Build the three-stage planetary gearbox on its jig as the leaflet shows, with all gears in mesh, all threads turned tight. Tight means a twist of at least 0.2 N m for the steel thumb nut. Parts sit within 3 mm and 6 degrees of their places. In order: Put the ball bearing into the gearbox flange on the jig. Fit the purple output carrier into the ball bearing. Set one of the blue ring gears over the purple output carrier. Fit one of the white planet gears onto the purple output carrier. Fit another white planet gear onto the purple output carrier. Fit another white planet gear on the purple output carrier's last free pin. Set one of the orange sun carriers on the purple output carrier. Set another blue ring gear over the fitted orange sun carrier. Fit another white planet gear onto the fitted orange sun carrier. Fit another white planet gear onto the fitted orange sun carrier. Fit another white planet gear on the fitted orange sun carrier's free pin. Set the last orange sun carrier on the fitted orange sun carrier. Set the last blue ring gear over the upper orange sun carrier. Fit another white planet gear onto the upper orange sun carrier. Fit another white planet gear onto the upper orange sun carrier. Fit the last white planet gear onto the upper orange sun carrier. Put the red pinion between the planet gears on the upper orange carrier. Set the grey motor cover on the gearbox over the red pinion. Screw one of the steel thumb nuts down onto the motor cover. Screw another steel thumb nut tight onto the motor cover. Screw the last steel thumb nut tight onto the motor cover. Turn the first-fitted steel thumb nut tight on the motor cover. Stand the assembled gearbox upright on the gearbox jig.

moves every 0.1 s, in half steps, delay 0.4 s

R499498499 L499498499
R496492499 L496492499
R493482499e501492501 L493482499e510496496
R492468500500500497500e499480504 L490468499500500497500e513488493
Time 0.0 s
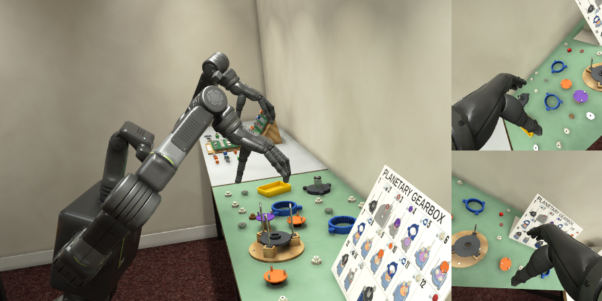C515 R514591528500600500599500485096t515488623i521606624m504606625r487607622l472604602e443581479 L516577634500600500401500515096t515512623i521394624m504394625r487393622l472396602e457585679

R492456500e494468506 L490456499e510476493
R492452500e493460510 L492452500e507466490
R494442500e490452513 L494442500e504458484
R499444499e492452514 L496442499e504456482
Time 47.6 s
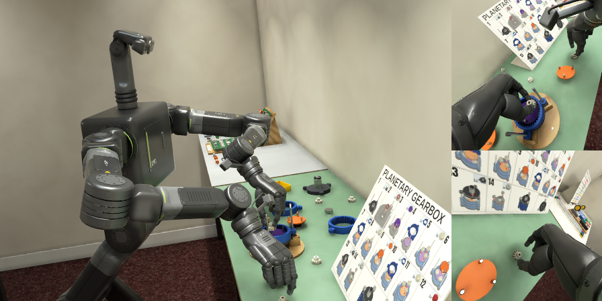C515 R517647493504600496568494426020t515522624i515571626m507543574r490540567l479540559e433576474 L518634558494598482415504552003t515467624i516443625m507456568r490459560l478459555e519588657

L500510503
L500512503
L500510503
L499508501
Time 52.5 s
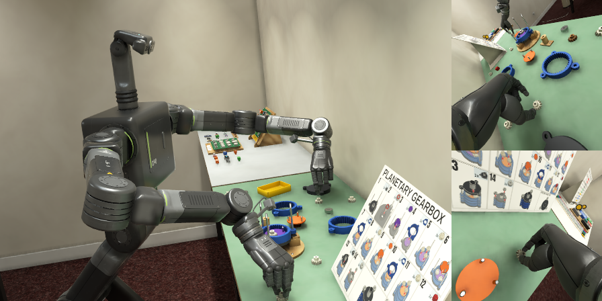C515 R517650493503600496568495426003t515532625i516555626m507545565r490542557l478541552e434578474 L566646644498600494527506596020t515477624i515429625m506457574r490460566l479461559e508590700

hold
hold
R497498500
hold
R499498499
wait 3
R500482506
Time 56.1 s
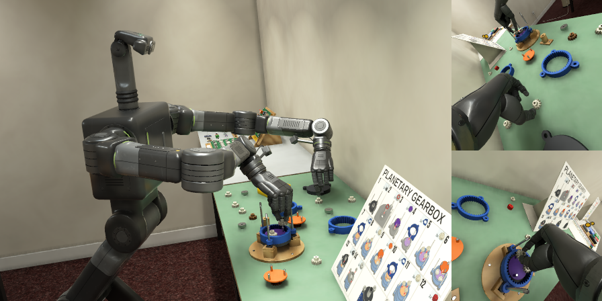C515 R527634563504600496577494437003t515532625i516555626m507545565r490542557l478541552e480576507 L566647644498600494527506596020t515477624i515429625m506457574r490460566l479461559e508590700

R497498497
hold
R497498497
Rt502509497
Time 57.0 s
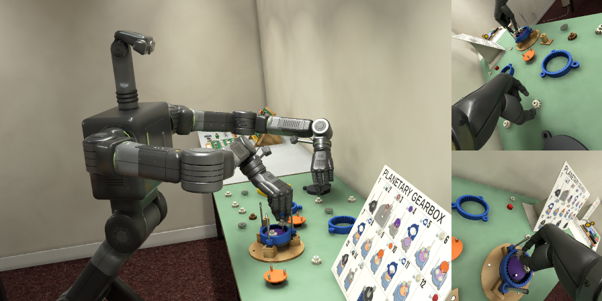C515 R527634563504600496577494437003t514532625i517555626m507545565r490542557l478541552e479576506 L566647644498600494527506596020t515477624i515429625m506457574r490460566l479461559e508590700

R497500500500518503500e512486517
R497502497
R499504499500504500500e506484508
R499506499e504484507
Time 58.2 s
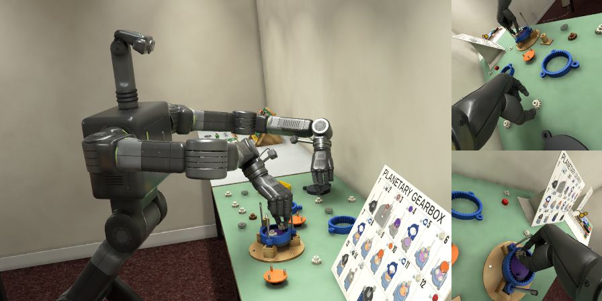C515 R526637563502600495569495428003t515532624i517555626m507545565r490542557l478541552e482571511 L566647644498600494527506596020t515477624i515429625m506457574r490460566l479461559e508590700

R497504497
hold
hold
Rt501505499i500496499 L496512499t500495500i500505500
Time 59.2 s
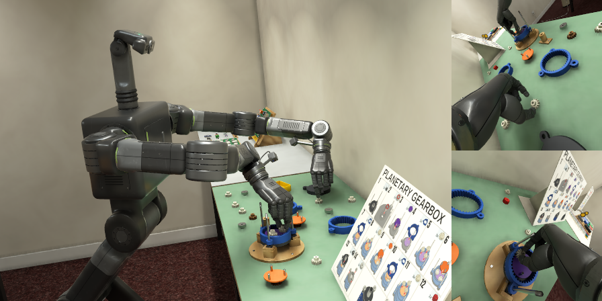C515 R527639563502600495569495428003t515532625i517556627m507545565r490542557l478541552e482572511 L566649644498600494527506596016t516475625i515431626m506457574r490460566l479461559e508591699

R496476499500498500500t500486499i498526497m500500506r500499504l500499504 Lt500495500i500506500
R497450494500494500500t500490499i498521496m500500506 Lt500501500i501506500
R498430484501486501500t500497500i499506499m499500506l500500503 Lt501497499i501504499
R502424455503476500500t500503501i500496501r500500502 Lt501493498i502508497m500500498r500500498l500499499
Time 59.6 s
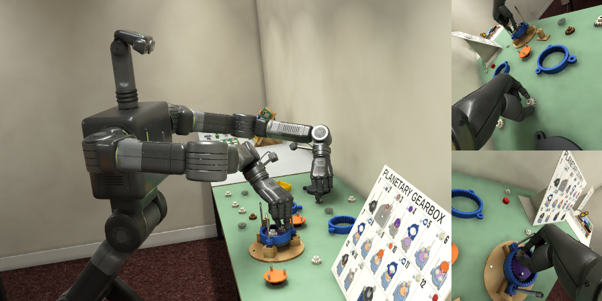C515 R527639563502600495569495428006t516529624i517555627m507545565r490542557l478541552e482572511 L566653644499600495527505596007t515469625i515437626m506457574r490460566l479461559e508592699

R501436424504468501500t500505500i500493501l500500502 Lt501491498i501507497m500500497r500500497l501500497
R495472395504462501500m500500501r500500502 Lt501491498i501508498m500500497l501499497
R484510387503458503500r500500502 Lm500500497r500500497
R457534392503458503500l501500501 L496494499m500500497r500500497l500500498
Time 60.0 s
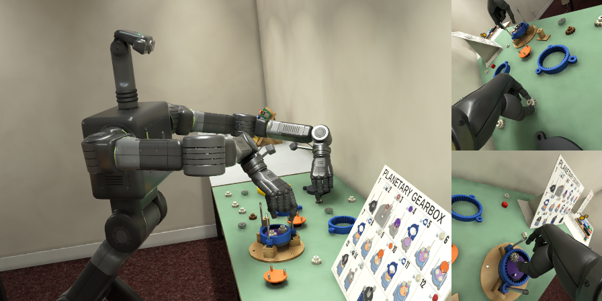C515 R526630562502600495572496431028t515518624i515578624m507544571r490541561l478540556e481567508 L566653644499600495527505596005t515469625i516441626m506457574r490460566l479461559e508592699

R434536407501462501500r500500502 L497490500t500493498m500500497l500500498
R424530429501468501500l501499501 L497484500i501508497m500500497r500500497l500500498
R425524448501476501500 L499480501
R443518464501484501500r500499501 L499486501i501507497m500500497r500499498l500499498
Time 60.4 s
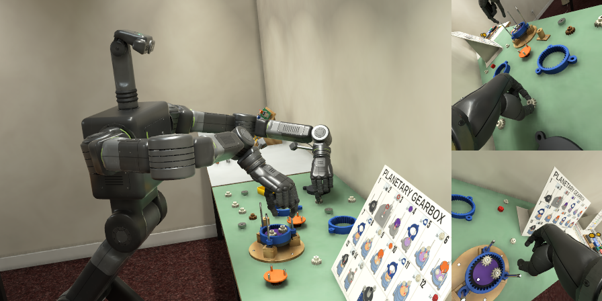C515 R525624543501600498587498451020t516523624i515572625m506544574r490541563l478540558e463563489 L566653644499600495527505596002t515466624i516442626m506457571r490460563l479461556e508592699

R461512477500492500500
R481506488500496500500
Lm500499499r499499499l500499499
hold
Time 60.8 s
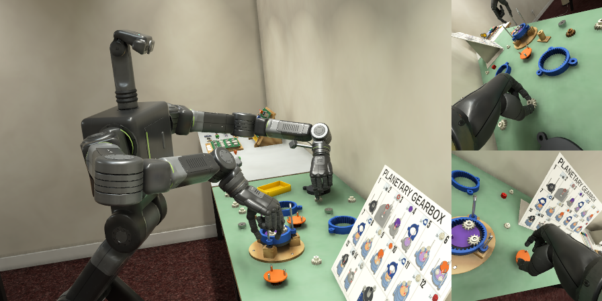C515 R512631528500600500596500472020t516523624i515571625m506544574r490541565l479539559e438567475 L565650644499600495527505596002t515467624i516443626m506457567r491460560l479460554e508591700

hold
hold
hold
L499498499
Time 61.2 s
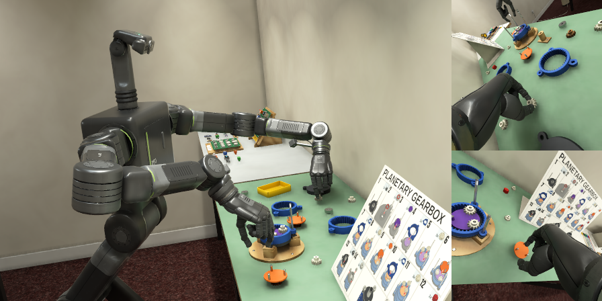C515 R507633525500600500597500477020t516523624i515571625m506544574r490540566l479539559e430568473 L566650644499600495527505596002t515466624i516443625m506456565r490459558l478459552e508591700

R497498503
hold
R499498501 L497496500
hold
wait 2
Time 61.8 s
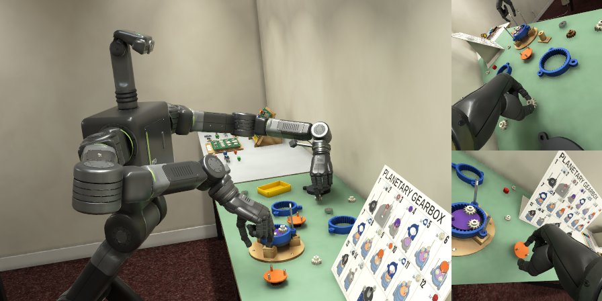C515 R507633525500600500597500476020t516523624i515571625m506544574r490540566l479539559e430568473 L566650643499600495527505596002t515466624i516443625m506456565r490458558l478459552e508591700

Rt499496501i500505501m500500504
Rt499486502i501516502m499504521
Rt499474501i504523501m498525543
Rt500470499i506525499m498549546
Rt501478497i505517498m500557529
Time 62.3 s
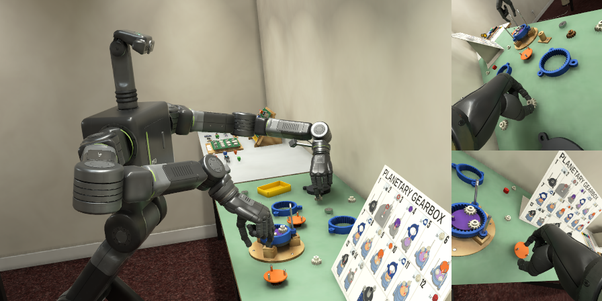C515 R507633525500600500597500476020t516523624i515571625m506544574r490540566l479539559e430568473 L565650643499600495527505596002t515466624i516443625m506456565r490458558l478459552e508591700

Ri505511498m502536509
Rt500496499m502520500
hold
hold
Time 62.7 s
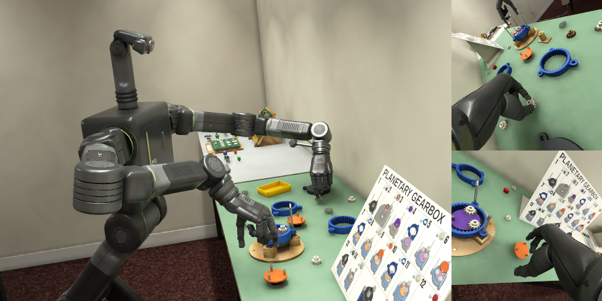C515 R507633525500600500597500476066t515499626i519595627m504565616r490540566l479539559e430568473 L565650643499600495527505596002t515466624i516443625m506456565r490458558l478459552e508591700

R500498500i501500500m501500500 L496498499
R507502493500492500500t500506502i500494501m500493500 L488494486
R515508484500480500500t500511501i500490500m500488500 L478488468
R522514477500466500500t500511501 L465480447500502500500e499492507
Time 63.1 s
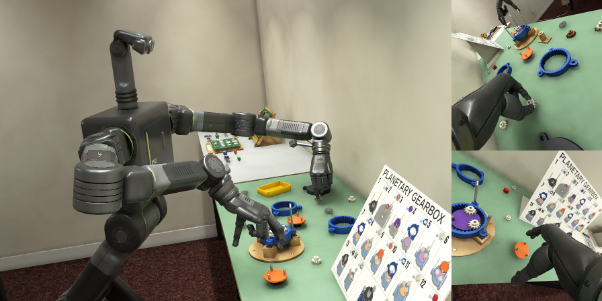C515 R507633525500600500597500476096t515488623i523604625m506605626r490540566l479539559e430568473 L565650643499600495527505596002t515466624i516443625m506456565r490458558l478459552e508591700

R526518473500454500500t500503501i500502499m500499500 L455474429500504500500e500488506
R526524473500446500500t500499500i500504499m500499500 L444468413500504497500e503490500
R524532475501446499500t500501500i500500499 L437466404500506497500e505494491
R517536483501454499500t500507500i500495500m500496500r500500499l500500499 L433464400499506499500e511492483
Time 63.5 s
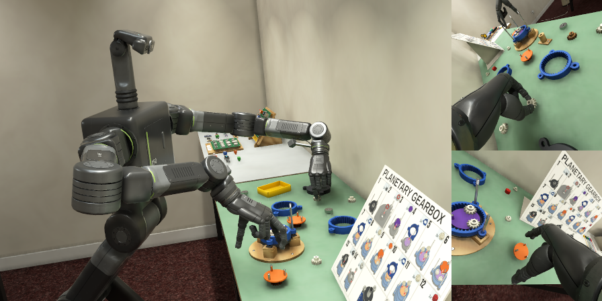C515 R509634524500600500598500482090t515493624i523597627m506600625r490540566l479539559e429569473 L564649640499600495527505596002t515466624i516443625m506456565r490458558l478459552e507591701

R510536490500466497500t500508500i500495500m500496500r500500497l500500497 L433466400499506499500e518492473
R503526497499482499500t500500499i500499500m500499500r499500500l500500501 L433464400498508496500e521490467
R497516500r500500501l500500501 L431464398498508496500e523490459
R496504502500498500500r500500502 L433462400497506497500e524488451
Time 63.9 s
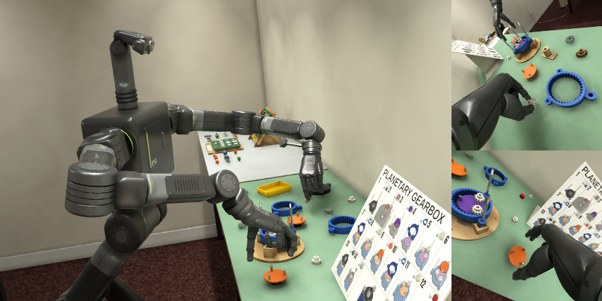C515 R514639518499600500599501517084t515497625i523596625m506596625r490540566l479539559e427569472 L553643624500600495530504595002t515466624i516443625m506456565r490458558l478459552e508589700

L433464400499506499500
L433466400499506499500
L434472401499506499500
L436480405497506497500e521488426
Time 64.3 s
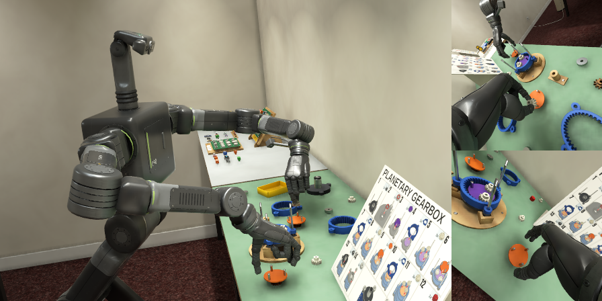C515 R515645517500600500595500532077t515501624i523593625m506593625r490540565l479539559e429570472 L540637603502600495535504594002t515466624i516443625m506456565r490458558l478459552e512587694

L440490412499506499500
R500496503 L453506433499504499500
L471522458499502499500
L486524483
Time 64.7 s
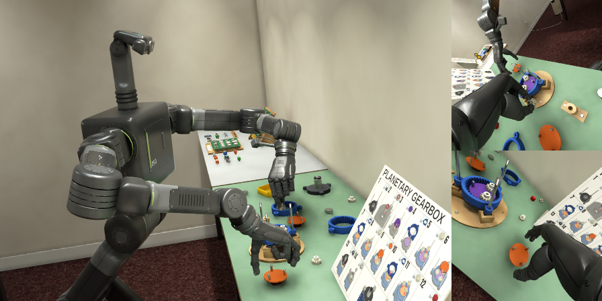C515 R515645517500600500595500532079t515500624i523593625m506594625r490540566l479539559e428570472 L526630583503600494539504592002t515466624i516443625m506456565r490458558l478459552e517585681

L494514497
L499504501
hold
hold
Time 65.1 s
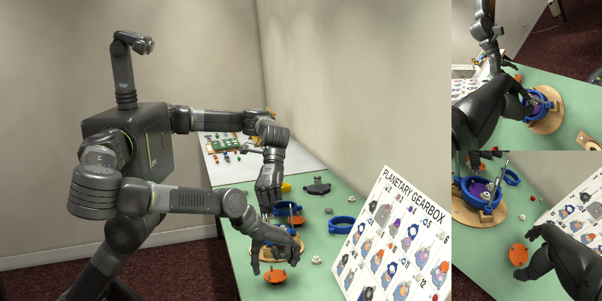C515 R515645517500600501595500532079t515500624i523593625m506594625r490540566l479539559e429570472 L517632568504600494542504591002t515466624i516443625m506456565r490458558l478459552e519585669

hold
hold
hold
L500498506
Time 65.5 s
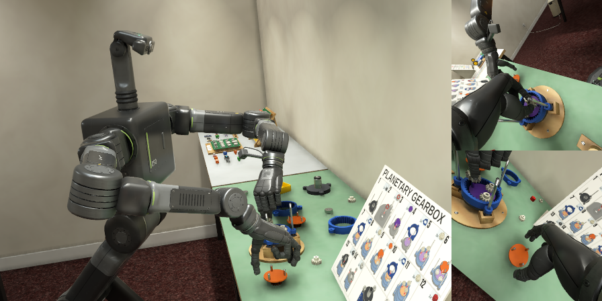C515 R515645517500600500595500532079t515500624i523593625m506594625r490540566l479539559e429570472 L516634567504600494542504591002t515466624i516443625m506456565r490458558l478459552e519586668

R499498504
hold
hold
hold
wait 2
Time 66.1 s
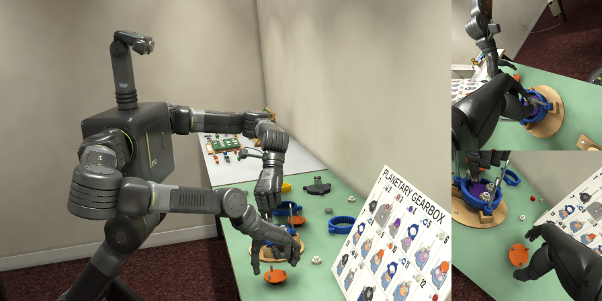C515 R515645517500600500595500532079t515500624i523593625m506594625r490540566l479539559e429570472 L517634568504600494542504591002t515466624i516443625m506456565r490458558l478459552e519587668

hold
L497502503497500497500
L497504503496502496500
L496508504
L497510503
L499512501
L500510500
L499510501
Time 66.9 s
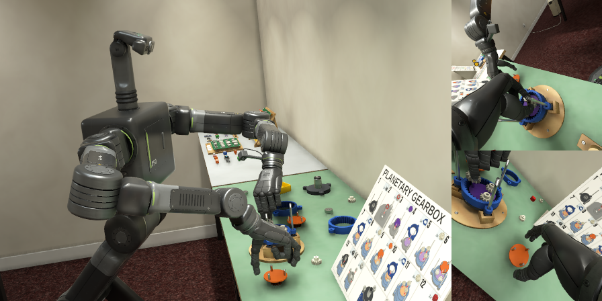C515 R515645517500600500595500532079t515500624i523593625m506594625r490540566l479539559e429570472 L516635568505600492542505590002t515466624i516443625m506456565r490458558l478459552e519587669

L499510501
L500510503
L500510503
hold
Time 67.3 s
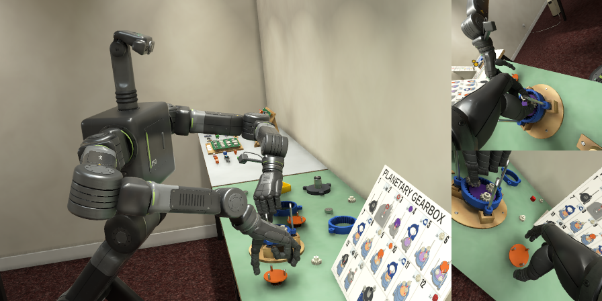C515 R515645517500600500595500532079t515500624i523593625m506594625r490540566l479539559e429570472 L516637567505600492542505590002t515466624i516443625m506456565r490458558l478459552e518589669

hold
hold
hold
hold
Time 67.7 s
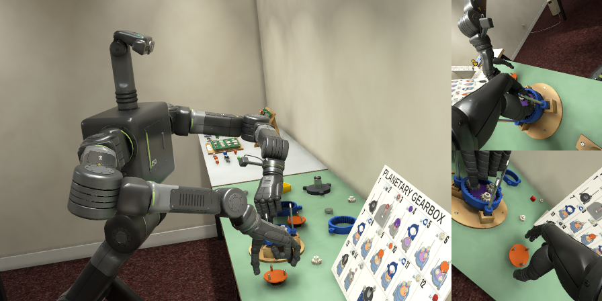C515 R515645517500600500595500532079t515500624i523593625m506594625r490540566l479539559e429570472 L516640567505600492542505590002t515466624i516442625m506456565r490458558l478459552e518590669

hold
R499510501t500507500i500494500m500495500 Lt500496499i500503499
R499524501 L499498501t501500500i500500501
R499528501i500494500m500495500 Lt500501500i500499500
R499522501499500499500t500506500i500494500m500495500 Lt500502500i500499499
R499512501t500506500i500494500m500495500 Lt500503500i500498499
R499506501i500495500m500495500 L497496503t500504500i500497500
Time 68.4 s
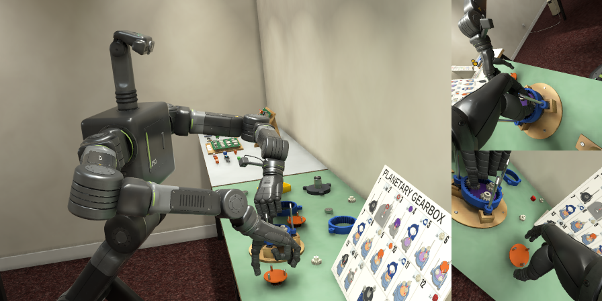C515 R515647517500600501595500532073t515503624i523590625m506591625r490540566l479539559e429570472 L516640568505600492542505590002t515466624i516442626m506456565r490458558l478459552e518590669

Rt500505500i500495500m500495500 L499486504t500511500i499491500m500501503r500500502l500501502
Rt500504500i500495500m500495500 L502474507500496500500t500514500i499490500m500502504l500500503
Rt500499500i501500500m500495500 L512462520500488500500t500511500m500502505r500501506l500501503
Rt500499500i500501500m500495500 L523456539501478501500t500503500m500502504l501502504e501466540
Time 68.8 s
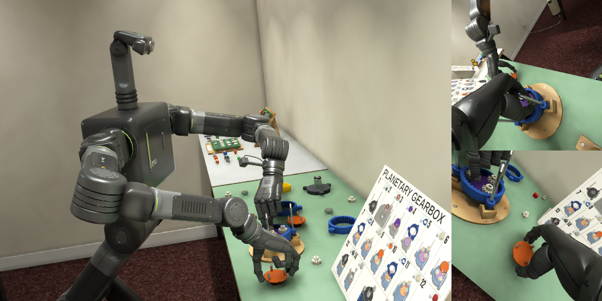C515 R515651517500600500595500532059t515510624i523583625m506585625r490540566l479539559e430572473 L516640567505600492542505590005t515467624i516440625m506456565r490458558l478459552e518590669

Rt500504500i500498500m500499499 L541464564501462501500t500498500m500500502r500501505
Rt500507500r500501498l500500498 L554480582503450503500m500500502r500500502l501501504
R499494504r500500497 L557492591503444503500m500500502r500500502l500500502
R500488503m500498500l501500497 L551498591502442504500m500500502
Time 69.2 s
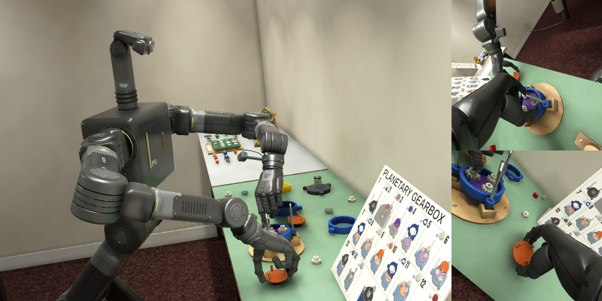C515 R515652517500600500595500532056t515510624i524581625m506580626r490540566l479539559e430572473 L518634570506600492537505593021t515480624i515430625m506458569r490459562l478460555e518588671

R499482501i500497500r500500497 L541502590502440504500m500499502l500500501
R497480500l500501498 L532502591503438506500
R499486501 L520502594502438504500e462486574
Re504494501 L512502600502438504500m500499501
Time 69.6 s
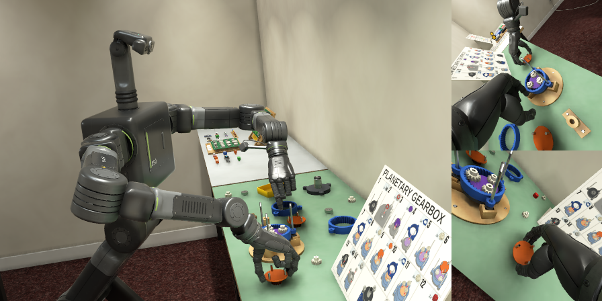C515 R515651517500600500595500532054t515512624i524581625m506581625r490540564l478539558e430572473 L529631586506600496504504600019t515478624i515429625m506458572r490460565l478461559e516583686

L502502605502440504500
L495502606500442506500
L491504599499452504500
L490502585500464503500
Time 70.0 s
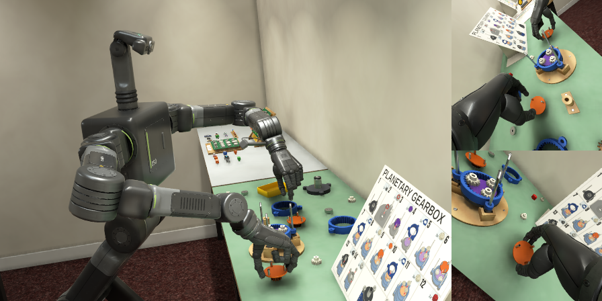C515 R515648517500600500595500532054t515512624i524581625m506581625r490540561l478540555e429571473 L535632605504600499461502592019t515478624i515429625m507457573r490460566l478461560e509581702

L491500564500476503500
L494500544501486501500
L498500523501494501500
hold
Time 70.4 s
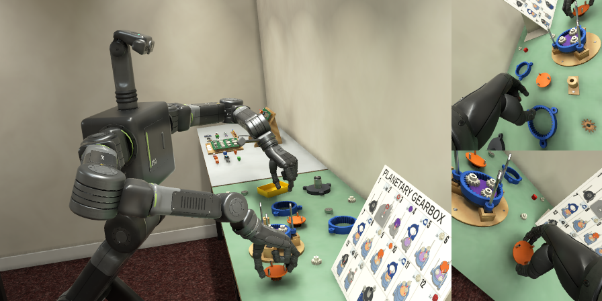C515 R516648517500600500595500532054t515512624i524581625m506581625r490540561l478540555e430571473 L535632625501600500431501572020t515478624i515429625m507457574r490460566l478461560e497580717

hold
L499498499500500500500
hold
hold
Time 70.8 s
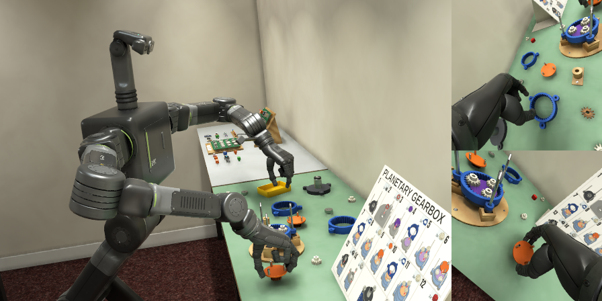C515 R515648517500600500595500532054t515512624i524581625m506581625r490540561l478540555e430571473 L534633633500600500424500565020t515478624i515429625m507457574r490460566l478461560e491579724

Lt500501501i500498501m500500501
Lt500508502i501490502m499499512
Lt500520502i503479502m498487534
Lt500529499i506473499m497459547
Lt500527497i506478497m500440537
Li506486497m502456517
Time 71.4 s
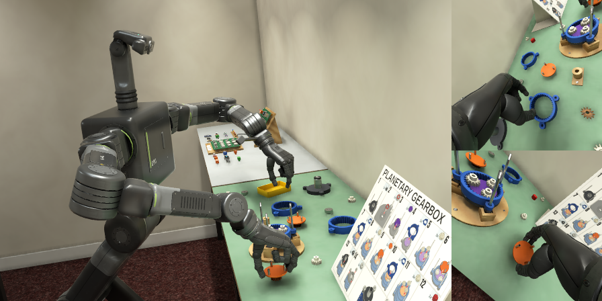C515 R515648517500600500595500532054t515512624i524581625m506581625r490540561l478540555e430571473 L534633633500600500424500565021t515478625i515427626m507457575r490460566l478461560e491579724

Lm502474502
Lm501490499
hold
R502490507 L499506501m500497500
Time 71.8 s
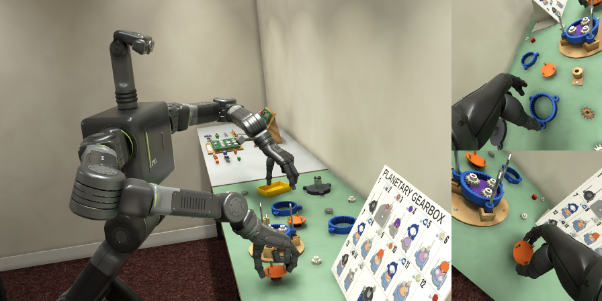C515 R515648517500600500595500532054t515512624i524581625m506581625r490540561l478540555e430571473 L534633633500600500424500565089t515508624i521399626m504410625r490460566l478461560e491579724

R510480518500498500500 L500518500
R523462536500494500500 L501534501
R535446553500488500500t501505500i499497500r500501499 L501550499
R541430567500484500500 L501556499
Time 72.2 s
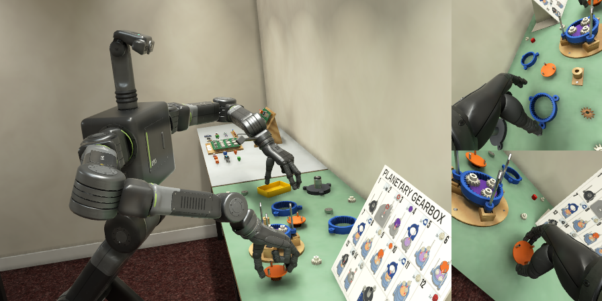C515 R515648517500600500595500532054t515512624i524581625m506581625r490540561l478540555e430571473 L534633633500600500424500565096t515512623i524394624m506394625r490460566l478461560e491579724

R543420577501480501500e564460526 L500550500
R534412588501476501500 L501536501
R519408593501474501500 L500518500
R496410596500474500500 L499508501
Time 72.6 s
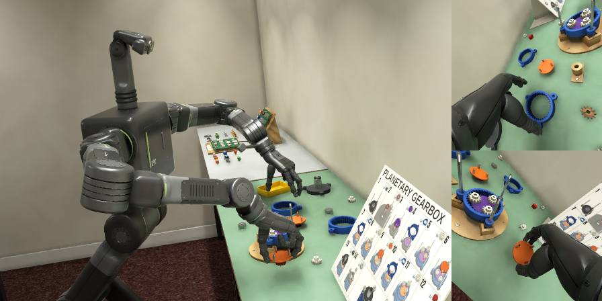C515 R521640525500600500593500537054t515512624i524581626m506581625r490541561l478540555e435569474 L534641632500600500424500565096t515513623i524394624m506394625r490460566l478461560e491581723

R478412595500476500500 L497500500
R466444590501478501500
R463494581501480501500
R473538560501484501500e532506519
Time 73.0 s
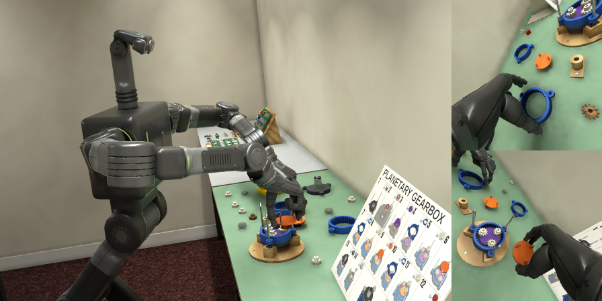C515 R527623543499600501585500552054t515512624i524581626m506581625r490541561l478540555e447561479 L535647632500600500424500565096t515513623i524394624m506394625r490460566l478461560e491584722

R485556530500488500500
R495550509500494500500
R497530500
R497512500
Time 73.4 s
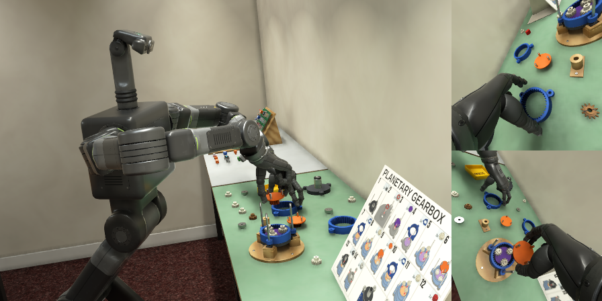C515 R521616560498600500576501565054t515512624i524581626m506580625r490541561l478540555e454556484 L534648633500600500424500565096t515513623i524394624m506394625r490460566l478461560e491584722

R497502500
hold
hold
hold
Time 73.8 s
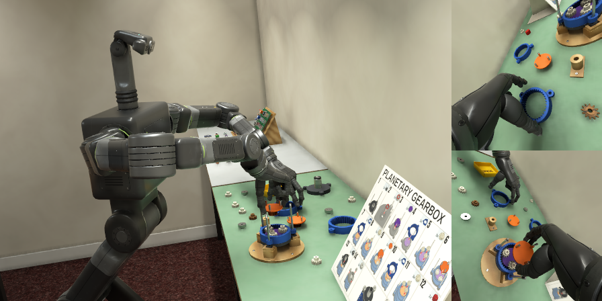C515 R520625563498600500574501567054t515512624i524581626m506580625r490541561l478540555e457559485 L534648632500600500424500565096t515513623i524394624m506394625r490460566l478461560e491585722

hold
R498498496 L497498497
hold
Rt499505500 L497498497
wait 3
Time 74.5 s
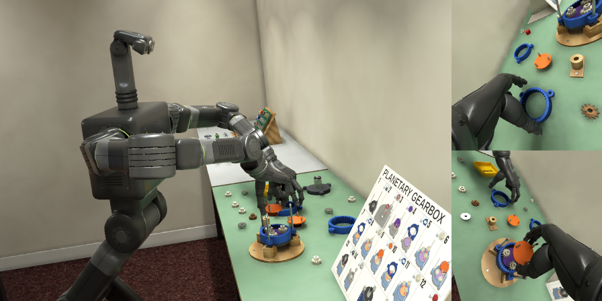C515 R520625563498600500574501567054t515512624i524581626m506580625r490541561l478540555e457559485 L534648632500600500424500565096t515513623i524394624m506394625r490460566l478461560e491585722

hold
hold
hold
R497498500501488501500
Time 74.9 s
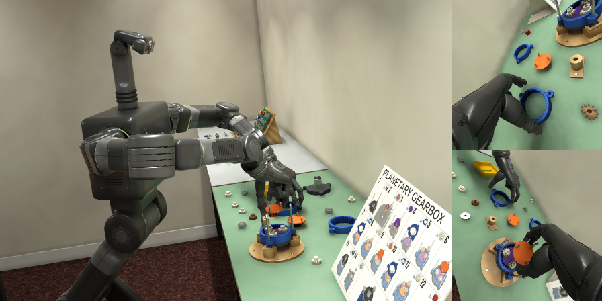C515 R520625562498600500574501567054t515512625i523581626m506581625r490541561l478540555e457559485 L534648632500600500424500565096t515513623i524394624m506394625r490460566l478461560e492585722

R497498500501482501500e503494503
R499498501
R499498501501496499500e501504501
Re497516494
Le501494501
hold
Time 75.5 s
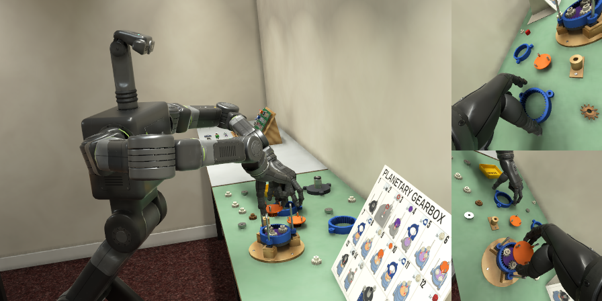C515 R520625563498600501571501571054t514512625i523581626m506581625r490541561l478540555e457559485 L534648632500600500424500565096t515513623i524394624m506394625r490460566l478461560e492585722

hold
hold
hold
R497508500500502500500
